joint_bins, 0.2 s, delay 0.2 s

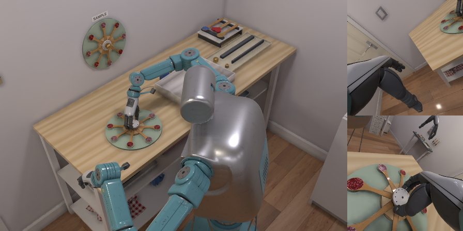R joints 103 51 -99 94 119 -56 -55, 530 -191 842, 0 -1 -100, 7 100 -1, 51, tips 16 13 124, 24 79 125, 6 79 125. L joints 64 78 -29 132 78 -82 35, 457 305 972, 0 0 -100, -97 26 0, 96, tips 15 12 123, 21 -106 124, 4 -106 125. Torso joints 191. Base. Camera -94 982 2120, 24 -69 -68, -95 -31 -2

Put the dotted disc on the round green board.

128 128 128 128 128 128 128 95 128 128 128 128 128 128 128 128 128 128 128 128 128 128 128 128 255 128 128 128 128 128 128 128 128 128 128 128 128 128
